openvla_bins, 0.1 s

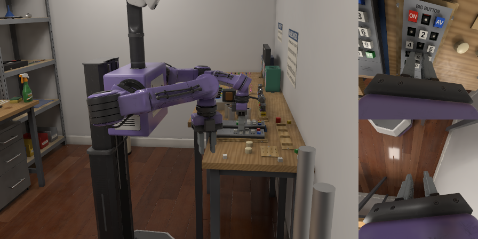R 93 99 1220, 3 96 29, 98 -8 17, 28. L 294 35 1722, 3 96 28, -17 29 -94, 20. Base. Camera 589, -3 -96 -29

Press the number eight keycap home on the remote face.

128 128 128 128 128 128 76 128 128 128 128 128 128 53 128 128 128
